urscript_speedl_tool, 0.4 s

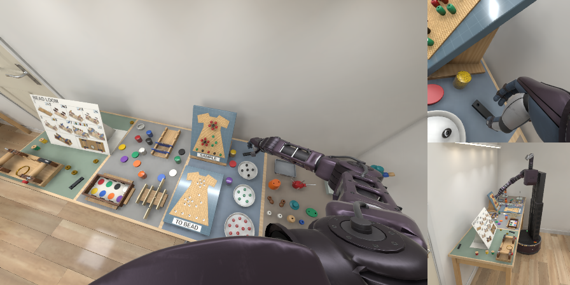R 209 671 418, -1 100 0, -25 0 97, 29, tips 13 19 105, 20 61 106, 5 60 106, -8 34 55, -18 33 50. Base. Head -8 55. Camera 747, 0 82 57, 100 0 0

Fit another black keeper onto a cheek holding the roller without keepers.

speedl(in_tool([-0.042, 0.030, 0.057, 0.01, -0.01, 0.12]), a=5)
rq_move(161)
set_thumb([0.000, 0.000, 0.000])
set_index([0.000, 0.000, 0.000])
set_middle([0.000, 0.000, 0.000])
set_ring([0.000, 0.000, 0.000])
set_little([0.000, 0.000, 0.000])
set_base([0.000, 0.000, 0.000])
set_head([0.00, 0.00])
